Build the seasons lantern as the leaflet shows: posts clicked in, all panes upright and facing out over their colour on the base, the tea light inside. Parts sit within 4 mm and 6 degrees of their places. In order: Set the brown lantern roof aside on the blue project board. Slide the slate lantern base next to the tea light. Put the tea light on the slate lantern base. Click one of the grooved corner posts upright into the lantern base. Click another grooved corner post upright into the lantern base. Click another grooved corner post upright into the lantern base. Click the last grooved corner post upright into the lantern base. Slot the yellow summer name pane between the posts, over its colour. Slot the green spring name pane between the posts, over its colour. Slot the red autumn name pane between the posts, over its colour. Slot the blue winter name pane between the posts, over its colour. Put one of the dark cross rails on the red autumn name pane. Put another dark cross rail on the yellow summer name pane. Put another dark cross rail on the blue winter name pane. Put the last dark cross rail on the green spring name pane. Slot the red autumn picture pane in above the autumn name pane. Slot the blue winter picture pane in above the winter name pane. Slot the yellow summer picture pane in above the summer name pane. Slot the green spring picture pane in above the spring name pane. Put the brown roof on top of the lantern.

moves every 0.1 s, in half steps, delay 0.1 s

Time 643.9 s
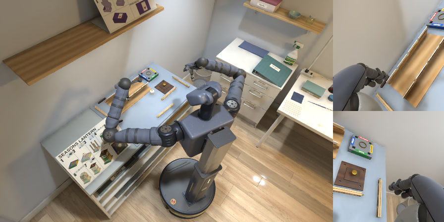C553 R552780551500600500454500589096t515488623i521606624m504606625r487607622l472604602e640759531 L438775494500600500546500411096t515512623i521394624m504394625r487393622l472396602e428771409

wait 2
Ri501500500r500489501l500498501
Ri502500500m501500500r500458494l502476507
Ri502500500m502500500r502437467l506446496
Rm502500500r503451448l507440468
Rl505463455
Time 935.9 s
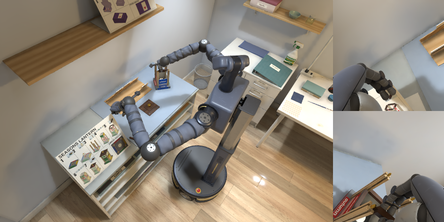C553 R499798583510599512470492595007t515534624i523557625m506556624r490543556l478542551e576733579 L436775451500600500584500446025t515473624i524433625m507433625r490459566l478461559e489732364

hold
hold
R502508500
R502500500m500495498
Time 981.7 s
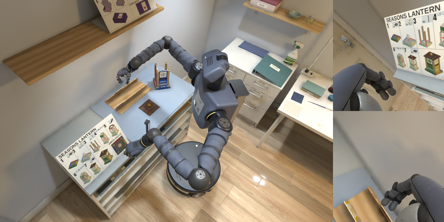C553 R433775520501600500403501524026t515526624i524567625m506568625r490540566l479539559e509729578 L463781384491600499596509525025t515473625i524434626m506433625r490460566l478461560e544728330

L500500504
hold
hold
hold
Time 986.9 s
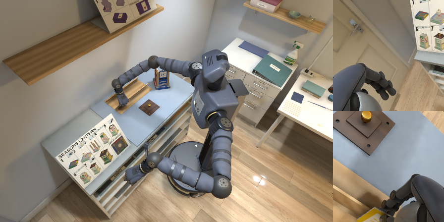C553 R423832521464588530568547444000t515539623i524550625m507551624r490540563l479539557e486751550 L468775347500600500597500526025t515473625i524434626m506433625r490460566l478461560e567729322

Rr500500497l501501498e498484498
Rr500500497l500500498e494472494
Rl500500498e490470490
Rr500501497l500500498e492474490
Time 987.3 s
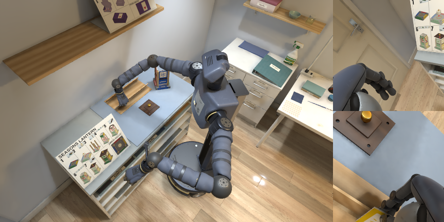C553 R423832521464588530568547444000t515540623i524550625m506551625r490540560l479540554e485748549 L468775347500600500597500526025t515473625i524434626m506433625r490460566l478461560e567729322

Re494472490
hold
Rr499501499l500501499
hold
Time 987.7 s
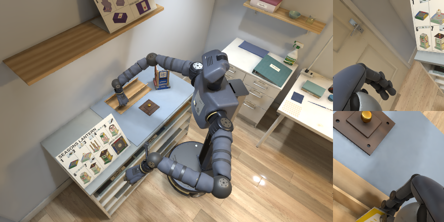C553 R423832521464588530568547444000t515540623i524550625m506551625r490541557l479540552e484743548 L468775347500600500597500526025t515473625i524434626m506433625r490460566l478461560e567729322

hold
R502494498t507537478r500501499l500501499
R504486496e502486504
R506470496e502476508
R508456496e504466512
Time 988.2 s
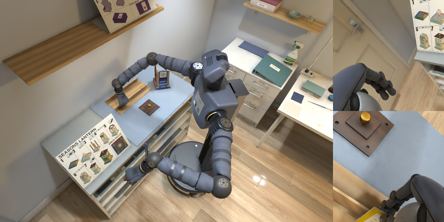C553 R423831520464588530568547444000t515540623i524550625m506551625r490542556l478542551e484742548 L468775347500600500597500526025t515473625i524434626m506433625r490460566l478461560e567730322

R506444496e508468516
R502440498e506468512
R500450500
R500464500 L500498500
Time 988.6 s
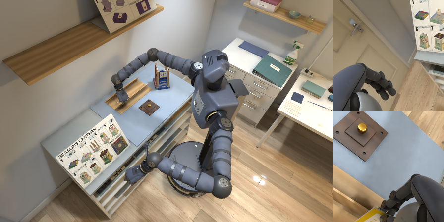C553 R424819520464588530568547444000t515540623i524550625m506551625r490542556l478542551e485736551 L468775347500600500597500526025t515473625i524434626m506433625r490460566l478461560e567729322

R500482500
hold
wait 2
R500492500e500490500 L500490500e500492500
R500476500e500476500 L502476500e500478500
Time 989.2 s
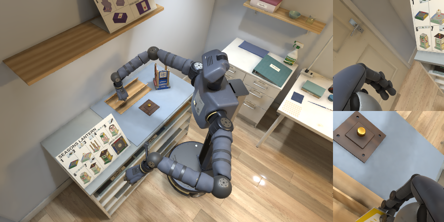C553 R424816520464588530568547444000t515540623i524550625m506551625r490542556l478542551e486733552 L468775347500600500597500526025t515473625i524434626m506433625r490460566l478461560e567729322

R500460500e500460502 L502460500e500462500
R502450500e502452502 L502450500e500452500
R502442500e502448504 L500442500e498450500
R500446500e502450502 L500446500e498452500
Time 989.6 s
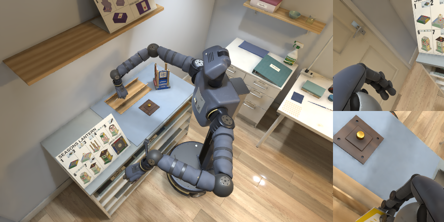C553 R424809520464588530568547444000t515540623i524550625m506551625r490542556l478542551e486726552 L468769347500600500597500526025t515473625i524434626m506433625r490460566l478461560e567722322

R500450500e500452502 L500450500e500452500
R500454500e500454500 L500454500e500454500
R500462500e500456498 L500464500e500456500
R500478500e498468498 L500478500e500468500
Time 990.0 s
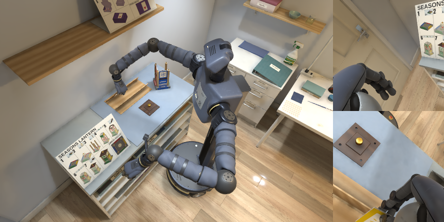C553 R424797520464588530568547444000t515540623i524550625m506551625r490542556l478542551e486715552 L468756347500600500597500526025t515473625i524434626m506433625r490460566l478461560e567712322

R500492500 Le500484500
L500500500
hold
hold
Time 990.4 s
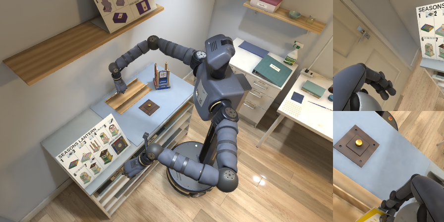C553 R424794520464588530568547444000t515540623i524550625m506551625r490542556l478542551e486712552 L468754347500600500597500526025t515473625i524434626m506433625r490460566l478461560e567708322

hold
B500500498
B500500488
B500500473
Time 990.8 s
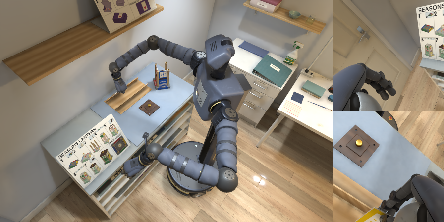C553 R424794520464588530568547444000t515540623i524550625m506551625r490542556l478542551e486712552 L468754348500600500597500525025t515473625i524434626m506433625r490460566l478461560e567708322

R500500504 L498500504 B500500457
R500502508 B500500445
L499498508 B500500436
B500500430
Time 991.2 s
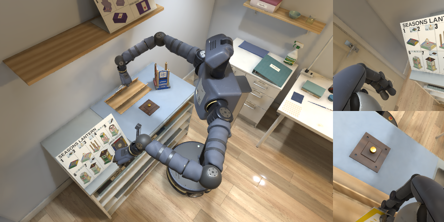C553 R434794542469588535560547435000t515540623i524550625m506551625r490542556l478542551e497712563 L453754365500600500599500512025t515473625i524434626m506433625r490460566l478461560e551708325

R502498502 L500498502 B500500426
B500500426
B500500430
B500500437
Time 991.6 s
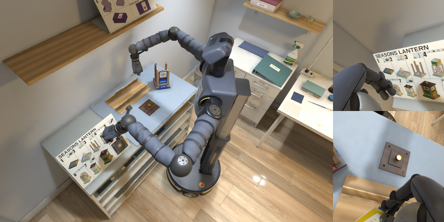C553 R455794574477588541544547424000t515540623i524550625m506551625r490542556l478542551e521712580 L435754396500600500600500490025t515473625i524434626m506433625r490460566l478461560e522708337

B500500446
B500500458
R500498496 L502500495 B500500472
R497498495 B500500487
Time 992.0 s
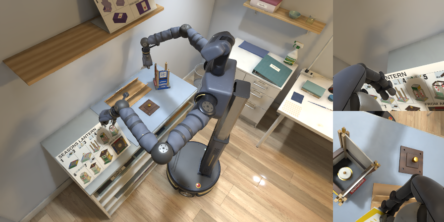C553 R473794592483588543532547418000t515540623i524550625m506551625r490542556l478542551e541712590 L428753420500600500597500476025t515473625i524434626m506433625r490460566l478461560e502708349

R496498493 L500500493
hold
hold
Rt508537478i492478488m498481489r500501500
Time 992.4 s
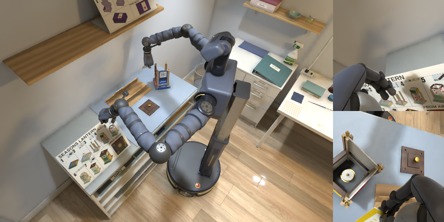C553 R474794593483588544531547417000t515540623i524550625m506551625r490542556l478542551e544712590 L427754421500600500597500475025t515473625i524434626m506433625r490460566l478461560e500708351

hold
hold
hold
hold
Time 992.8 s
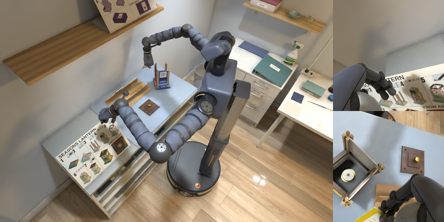C553 R474794593483588544531547417000t515540623i525550625m506551625r490543556l478542551e543712590 L427753421500600500597500475025t515473625i524434626m506433625r490460566l478461560e500708351

R503486501
R507470503497502499500
R514446508492504498500
R525430515486504497500
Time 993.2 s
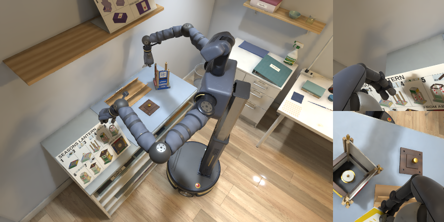C553 R475790593484589543531545416000t515540623i525550625m506551625r490543556l478542551e545711591 L427754421500600500597500475025t515473625i524434626m506433625r490460566l478461560e500708351

R543426525478508495500
R560436534467512492500e547488523
R578456544457516491500e553504526
R585476549453518491500e557514524
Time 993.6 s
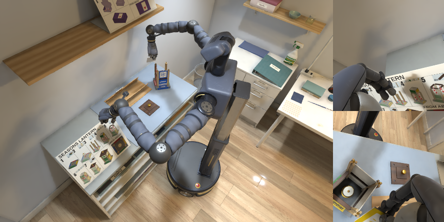C553 R485775598490596525527527407000t515540623i525550625m506551625r490543556l478542551e553707595 L427754421500600500597500475025t515473625i524434626m506433625r490460566l478461560e500708351

R582498547455516492500
R566510540462514495500
R542518524476510498500
R521518511487504498500
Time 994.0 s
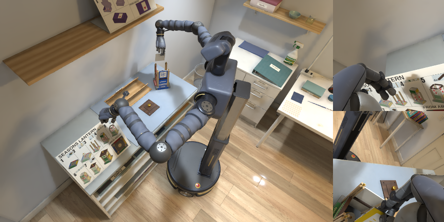C553 R502775606496600496516497401000t515540623i525550625m506551625r490543556l478542551e563712599 L427753421500600500597500475025t515473625i524434626m506433625r490460566l478461560e500708351

R508510502
hold
hold
hold
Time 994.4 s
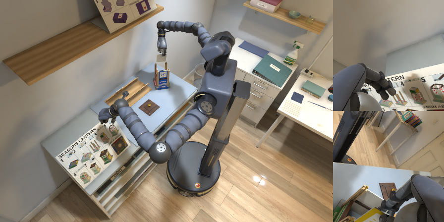C553 R503777607496600492515493401000t515540623i525550625m506551625r490543556l478542551e564714600 L427754421500600500597500475025t515473625i524434626m506433625r490460566l478461560e500708351

hold
hold
R498506501494500501500
R499510503489500504500
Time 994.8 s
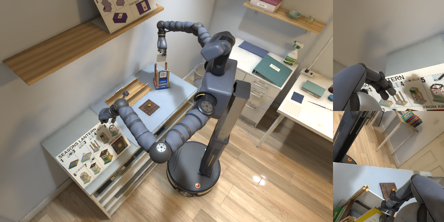C553 R503777607496600492515493401000t515540623i525550625m506551625r490543556l478542551e564714600 L427753421500600500597500475025t515473625i524434626m506433625r490460566l478461560e500708351

R499514503492500502500
R499514503
R500516500
R502514499
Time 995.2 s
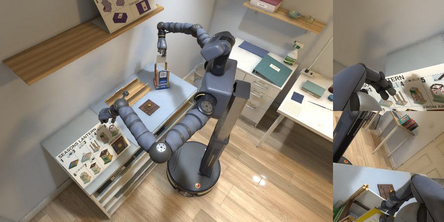C553 R503780607495599487516488402000t515540623i525550625m506551625r490543556l478542551e562716599 L427753421500600500597500475025t515473625i524434626m506433625r490460566l478461560e500708351

R503508498
R503504501
R498506501500500493500
R490506499501500486500
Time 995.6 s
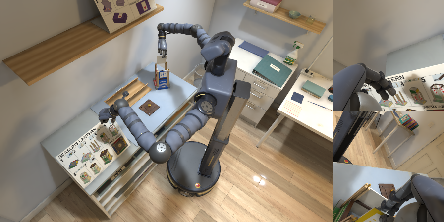C553 R503782607495599488516488402000t515540623i525550625m506551625r490543556l478542551e563717599 L427753421500600500597500475025t515473625i524434626m506433625r490460566l478461560e500708351

R491506496
R495502499502500496500
R500498500502500499500
hold
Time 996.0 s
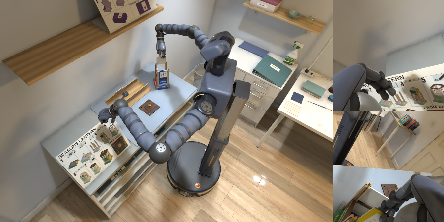C553 R502783607502599488515488402000t515540623i525550625m506551625r490543556l478542551e558718597 L427754421500600500597500475025t515473625i524434626m506433625r490460566l478461560e500708351

R503500501t507535481i493480490m498483489
R500506500t506528486i494483492m499486492
R497516499t505523490i495485494m499489494
R497528499t505520492i496487494m500491495
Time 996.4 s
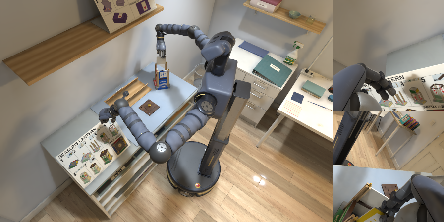C553 R502784607502599488515488402000t515539623i524550626m506551625r490543556l478542551e557718597 L427753421500600500597500475025t515473625i524434626m506433625r490460566l478461560e500708351

R500540500t505517493i498488495m500492495
R501550502t504516494
R501554502t504515495i498490496m499493496e478522490
R500552500t503514495i496491497e479524489
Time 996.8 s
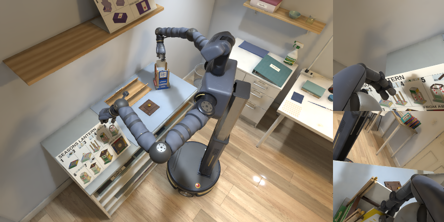C553 R502793607502599488515488402000t516538624i526549625m506551625r490543556l478542551e555723596 L427753421500600500597500475025t515473625i524434626m506433625r490460566l478461560e500708351

R500546500i496492497m500494497e487526489
R500534500t503513495m499494497
R501518502
Rt503513496
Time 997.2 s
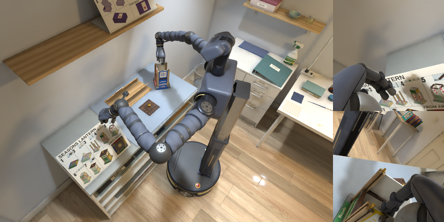C553 R502801607502599488515488402000t516538624i524549625m506551625r490543556l478542551e551728594 L427754421500600500597500475025t515473625i524434626m506433625r490460566l478461560e500708351

R501502502
Ri497493497m500495497
hold
Rt502509497i498495498m500496498
Rt501503499i500498500m499499500
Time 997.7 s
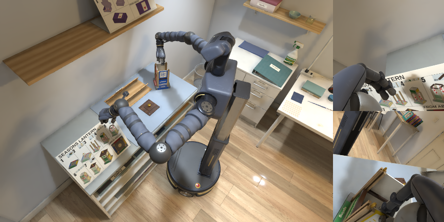C553 R502802607502599488515488402000t516538624i524549625m507551625r490543556l478542551e551728594 L427754421500600500597500475025t515473625i524434626m506433625r490460566l478461560e500708351

R499498503t500499500i501501500m500501500
R499496503t500498500i500502501m500502500
R500496500t500497500i500502500m500503499
R500492500t500495500i500503500m500504499
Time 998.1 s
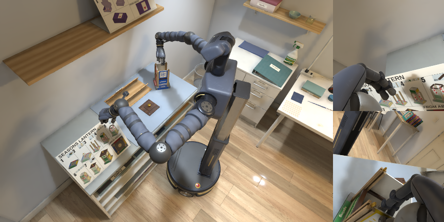C553 R502802607502599489515488402001t515536624i525552626m507554626r490543556l478542551e551728594 L427754421500600500597500475025t515473625i524434626m506433625r490460566l478461560e500708351

R500484500t500489500i500513499m500512500r500498504l500498504
R500470500t500492500i500517501r500499503l500499503
R501458497t500496500i499511500r500498506l501498506
R502452499r500499504l501500503
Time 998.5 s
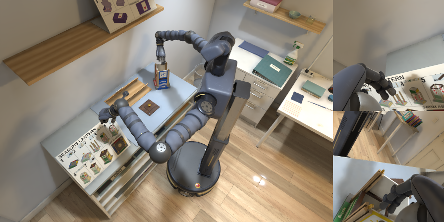C553 R502798607502599489515488402022t515527624i525564626m507564625r490542559l478540553e552726595 L427754421500600500597500475025t515473625i524434626m506433625r490460566l478461560e500708351

R500452500i499499499r500500504l500500503
R500460500r500500502l500500502
R500472500r500500502e502482503
R500486500r500500502
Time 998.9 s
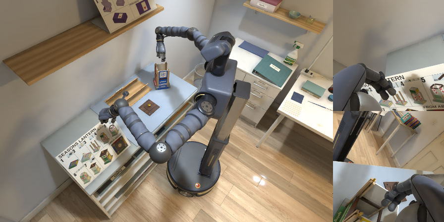C553 R502789607502599489515488402025t515527624i523567625m507566625r490541564l478540558e556721597 L427753421500600500597500475025t515473625i524434626m506433625r490460566l478461560e500708351

Rr500500502l500500501
Rr500499501
hold
Rl501499501
B500500506
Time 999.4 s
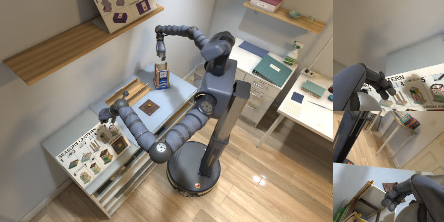C553 R502787607502599488515488402025t515527624i523566625m507566625r490540566l478540559e556720597 L427754421500600500597500475025t515473625i524434626m506433625r490460566l478461560e500708351

B500500516
B500500529
R498498497 L500500496 B500500540
R497498495 B500500550
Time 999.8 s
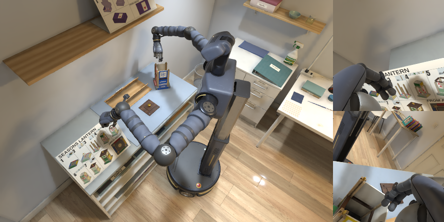C553 R494787602502599488520488403025t515527624i523566625m507566625r490540566l479539560e550720595 L430753412500600500598500480025t515473625i524434626m506433625r490460566l478461560e505708347

R497498495 L502500495 B500500558
B500500566
L501500497 B500500572
B500500576
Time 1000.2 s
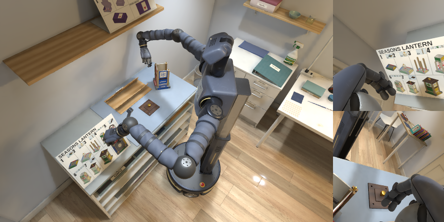C553 R470787583504599489538488408025t515527624i523566625m507566625r490540566l479539560e528720587 L441753384500600500600500498025t515473625i524434626m506433625r490460566l478461560e526708335

R499500498500498500500 L501500498 B500500578
B500500580
B500500579
B500500576
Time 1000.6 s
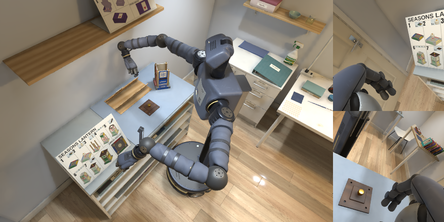C553 R445787552507599490559488420025t515527624i523566625m507566625r490540566l479539560e501720570 L463754352500600500598500521025t515473625i524434626m506433625r490460566l478461560e557708324

B500500572
B500500566
B500500558
B500500549
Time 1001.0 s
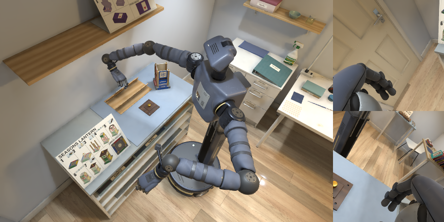C553 R429787520509599492574488434025t515527624i523566625m507566625r490540566l479539560e479720549 L489754329500600500591500541025t515473625i524434626m506433625r490460566l478461560e587708321

R501500504 B500500540
L497500504 B500500529
R499500504500502500500 B500500517
R499500504 L497498505
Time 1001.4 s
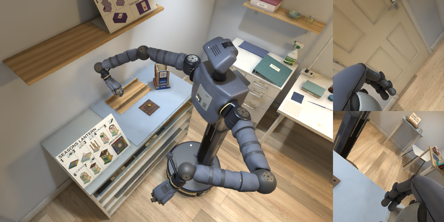C553 R424787503510599493581488442025t515527624i523566625m507566625r490540566l479539560e470720535 L504754319500600500586500551025t515473625i524434626m506433625r490460566l478461560e605708322

L497498503
hold
hold
hold
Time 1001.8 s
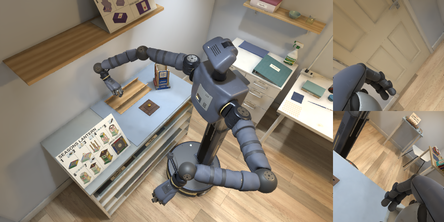C553 R424787503510599493580488442025t515527624i523566625m507566625r490540566l479539560e469720534 L504753319500600500586500551025t515473625i524434626m506433625r490460566l478461560e606708322

hold
E496500
E477500
E446500
